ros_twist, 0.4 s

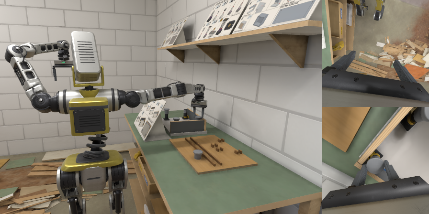R 249 -746 964, 0 0 -100, 64 77 0, 49. L 374 154 1246, 0 0 -100, 0 100 0, 110. Base. Camera -1105 -47 1371, 93 -28 -22, -29 -96 1

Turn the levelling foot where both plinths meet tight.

right_twist: {linear: {x: 0.002, y: 0.001, z: 0.002}, angular: {x: 0.02, y: 0.00, z: 0.01}}
right_gripper: {position: 0.064}
left_twist: {linear: {x: 0.000, y: 0.000, z: 0.000}, angular: {x: 0.00, y: 0.00, z: 0.00}}
left_gripper: {position: 0.110}
cmd_vel: {linear: {x: 0.000, y: 0.000}, angular: {z: 0.000}}
